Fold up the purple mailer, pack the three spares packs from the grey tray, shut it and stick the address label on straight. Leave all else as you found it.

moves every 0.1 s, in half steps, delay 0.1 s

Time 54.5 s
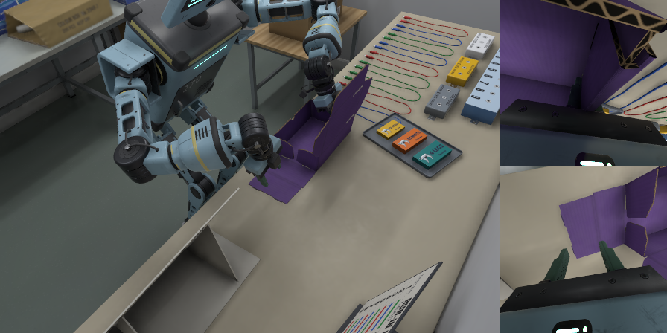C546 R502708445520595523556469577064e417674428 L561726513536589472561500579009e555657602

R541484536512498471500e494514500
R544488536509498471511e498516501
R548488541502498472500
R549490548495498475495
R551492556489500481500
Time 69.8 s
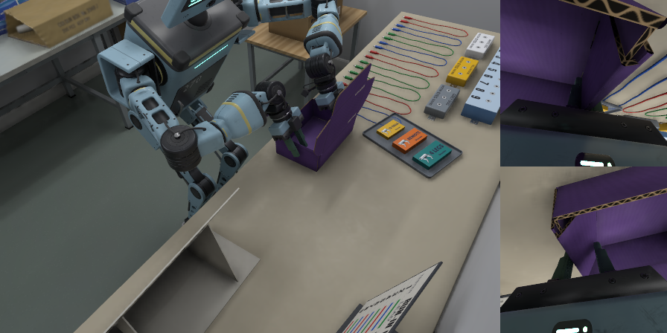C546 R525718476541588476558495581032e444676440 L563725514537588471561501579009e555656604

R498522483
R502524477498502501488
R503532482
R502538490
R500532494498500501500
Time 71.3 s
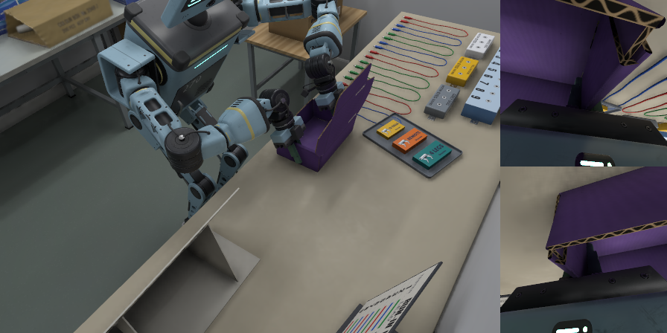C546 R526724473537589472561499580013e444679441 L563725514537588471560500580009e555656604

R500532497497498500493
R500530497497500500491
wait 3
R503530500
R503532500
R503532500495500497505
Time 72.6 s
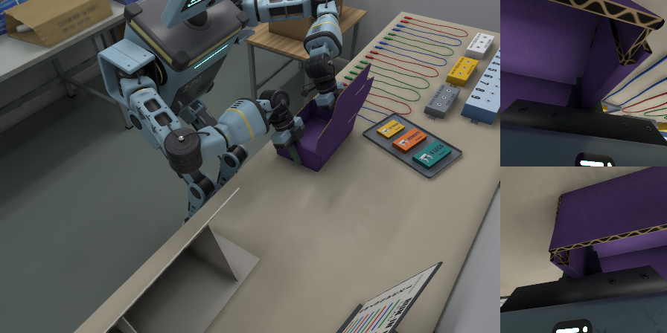C546 R525725473537589473560499580011e444680441 L563725514537588471560500580009e555657604

hold
hold
hold
R502514499496500498515 L500502497500502500517
hold
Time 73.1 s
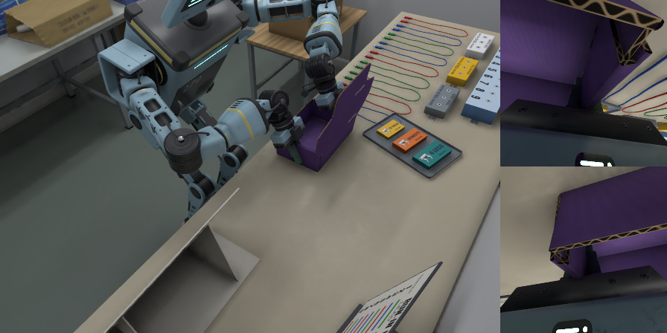C546 R525725473538589473560499580013e444680441 L563725514537588471560500580009e555656604

L502502499
hold
R501504502 L501492502
R500488503 L500472503
R498464504e503474497 L497448503
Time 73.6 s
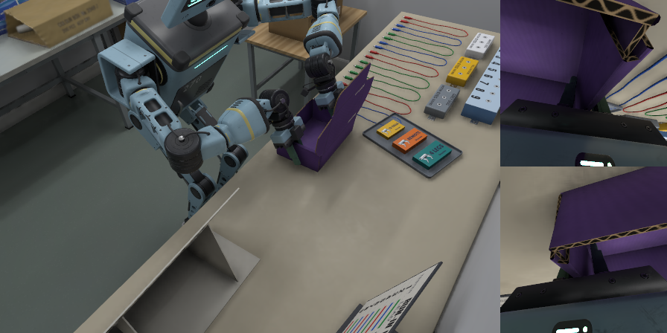C546 R525724473537589472560500580026e444680441 L563723514537588471561500579026e555656604

R495438504 L494430505
R493424504498496501500 L495422507e493458514
R493424504500488506500 L499420511e492458515
R489426502499482508500 L507426523504508502500e492464528
R476430500499478511500 L520440541510522502500
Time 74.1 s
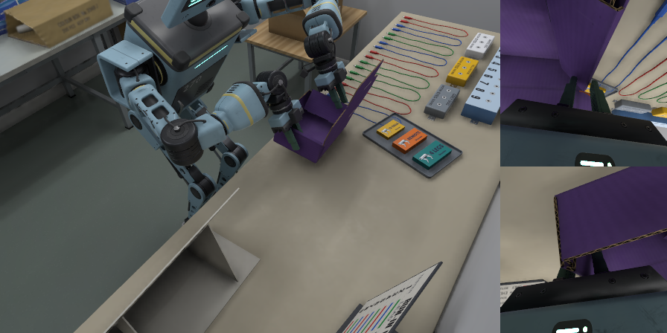C546 R524708474537589473555502583027e445671440 L562704516537588471562500579026e554647607

R463440497498476513490 L531458555513538502540
R448456492498476513490 L539480564518548503540
R437468488499476511490 L544490567520554504537
R429480485499476511491 L547494567521556503500
R428486483499474511492 L553502565520556502500
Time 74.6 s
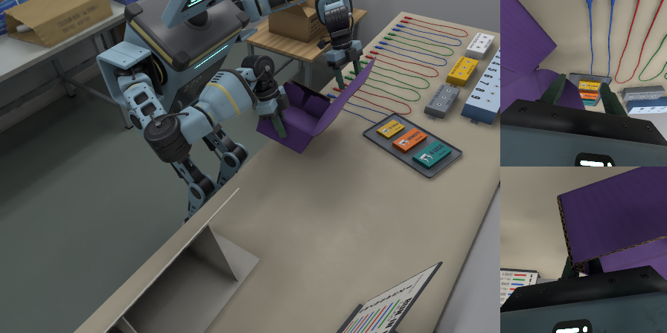C546 R511695471532592479535509593014e437663436 L572696531523593472587493548071e553646623

R428488483498474513493 L560508554520556502500e499508517
R428488483500476513495 L565516539521556503500e503508492
R428490483500476513495 L571524521521554503500e508510467
R429490482500476513500 L573534506520554504500e513516441
R428488483498476513500 L575534496518556503500e511514427
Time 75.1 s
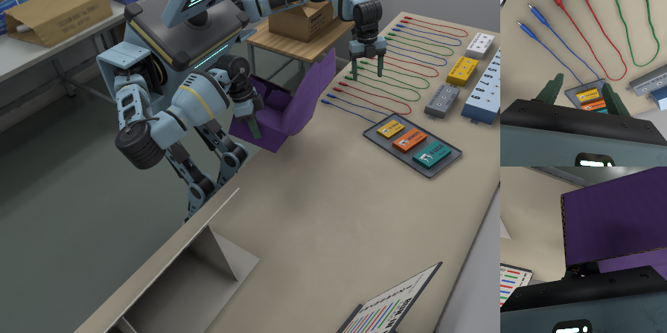C546 R491692467526595484511514598008e421662429 L589699542509598481600491498073e553650625

R430488483499476511500 L573534493520556502500
R433488483499478511500 L570534493520554502500
R440492485499480511500 L560532493520552502500
R454492489499484508500 L547524494517548501500
R471494493500490506500 L530514495513536500500
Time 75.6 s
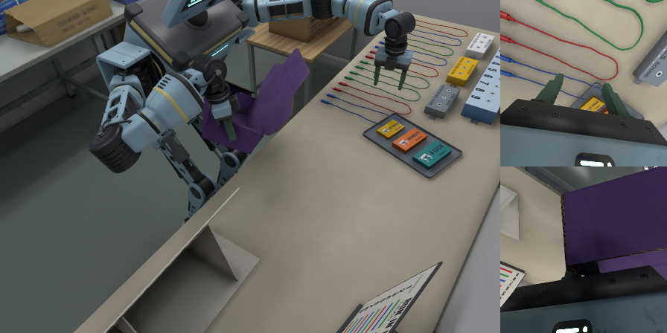C546 R473689463519597487489516598008e406661427 L607708540499600496586498450073e555655601

R487498498 L514506498506518498500
hold
hold
hold
R520506504502514490500 L492492507498478507531
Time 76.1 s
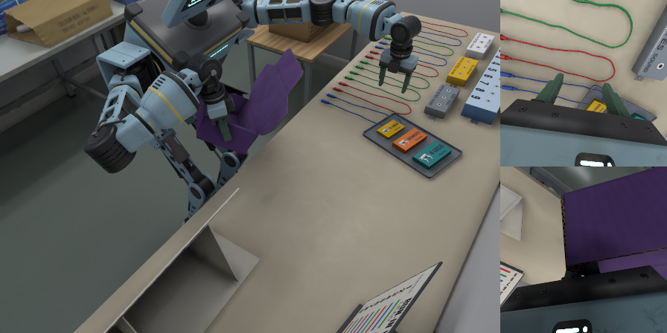C546 R471689463518598487486516598008e403661426 L610709540500600500580500440073e553657592

R539512509503528479500e511504501 L485484513495456515500
R556520516502532475500e525506502 L477476520493446519500
R568524518501532473500 L470472523493446519500
R577528519501532473500 L468470527493448519500e504484560
R582528519501532473500 L467468526493448519500
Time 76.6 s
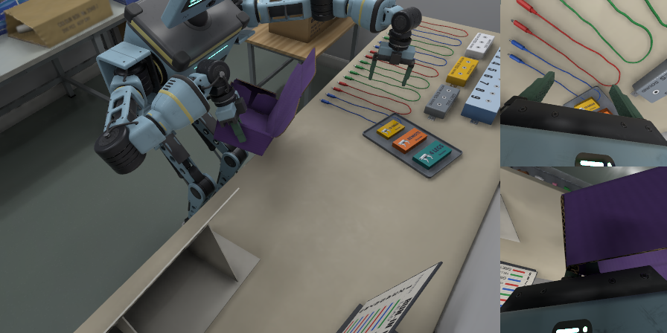C546 R484694466532593481514515598008e409662427 L604704544487599492596511476104e554656599

R584530521502532475500 L466470521493448519500
R584530521501532473500 L462470517493446519500
R582532519501532473500 L458474512493446519500
R582532519501532473500 L454476505491448521500
R579540519500530476500e566530531 L454478495491448521500e494496558
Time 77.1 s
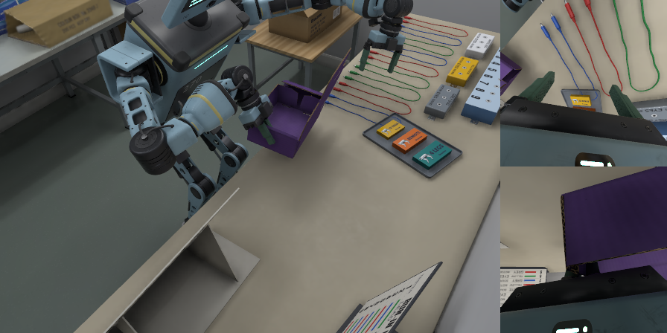C546 R506702471546584470546507589008e427669431 L594696549478595477593528523104e555653617

R574548516500526479500e556534531 L454482489494446521500e487494553
R562552510500516484500e542532527 L453486482494446521500
R546554505 L453490479493448519500
R528548502 L455490478493454516500
R514538501 L459492477493464514500
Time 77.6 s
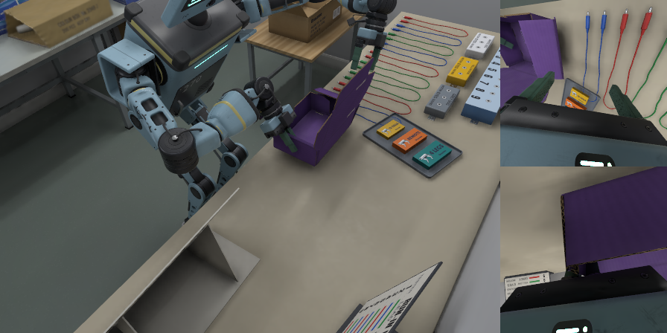C546 R523715474551578463560500580008e441677439 L582692545477588459566545560104e552653631

R506526500 L469494482497480508500
R502518499 L477496488
R500510500
L496500498
hold
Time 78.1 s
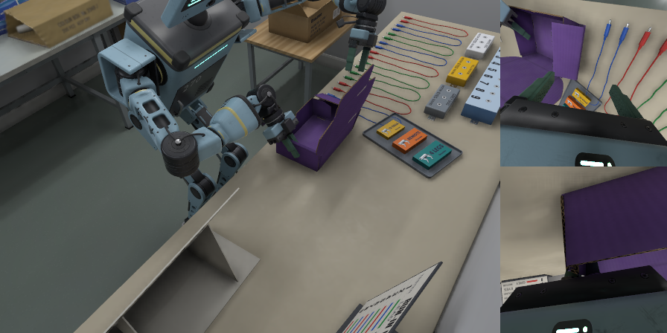C546 R524719474552577463559499580008e441681440 L575691542478586455556549567104e551653635

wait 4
L503500500
hold
hold
hold
R500504500500500503509 L491508489496500501500
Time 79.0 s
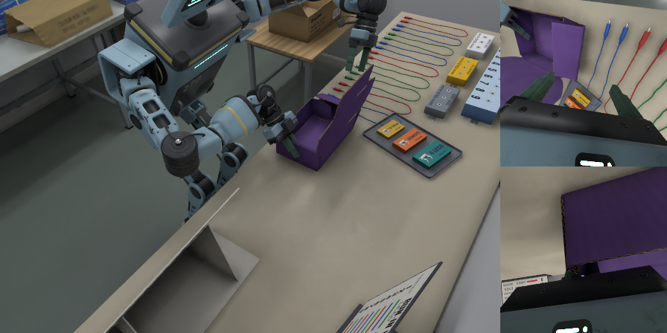C546 R524720474552577463559499580008e441681440 L575691542478586455556549567104e551653635

R500508500 L481514474493500504500
R500514500 L472522464493500504500
R500518500501500502500 L467526455491502502500e504506489
R500524500 L464532452490502503500e505506485
R500530500 L465534453491502505500
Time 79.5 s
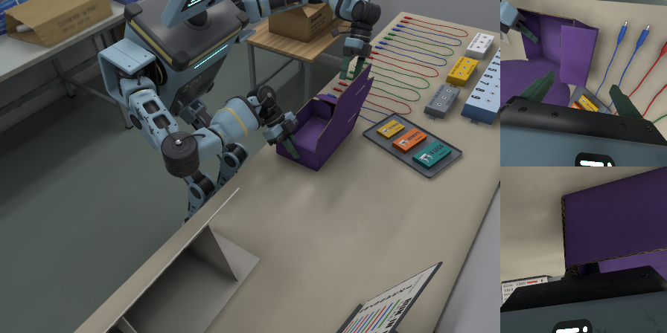C546 R524721474551577463559499580009e441682440 L569696534475583450555555563104e552655633

R500532500 L474534464491500505500
R502532499 L486530478491500505500
R502530499 L494522490490502503500
L498518494491502502500
hold
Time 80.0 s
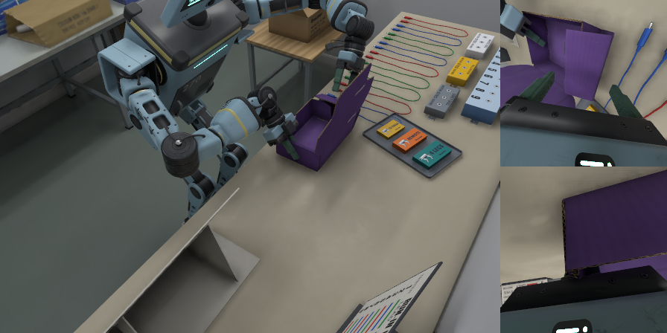C546 R523722474550579464560499580009e441683440 L563703527471577443553562557104e553659631

L502504499498500501500
hold
hold
hold
hold
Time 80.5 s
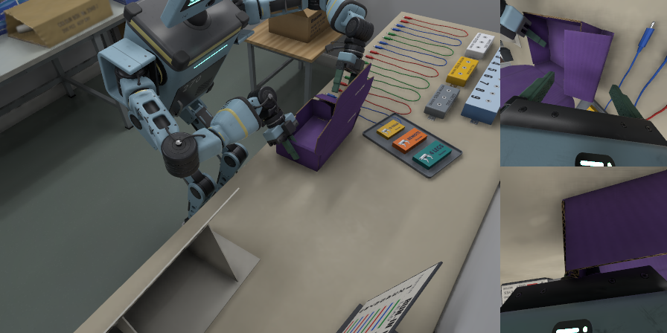C546 R523722474550579464560499580009e441683440 L563704527471576442553563556104e553661632

L503502497
L505502496
hold
hold
hold
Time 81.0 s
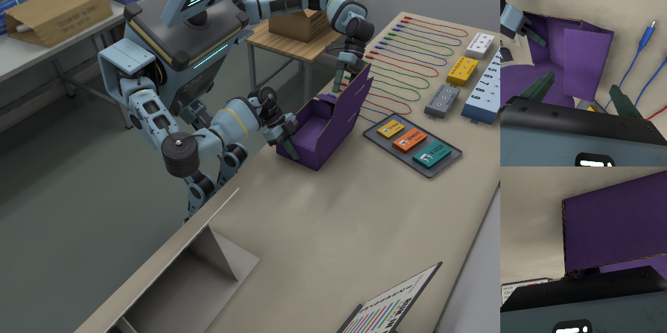C546 R523722474550579464560499580009e441683440 L563704527471576442553563556104e553661632

hold
hold
hold
hold
hold
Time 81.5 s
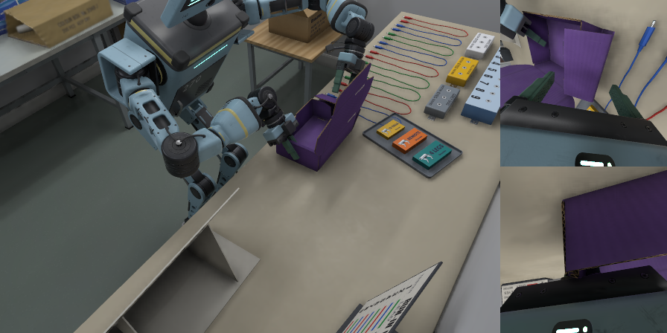C546 R523722474550579464560499580009e441683440 L563704527471576442553563556104e553661632

hold
hold
R503530497495498497510
R503532497
R502532496497500497500
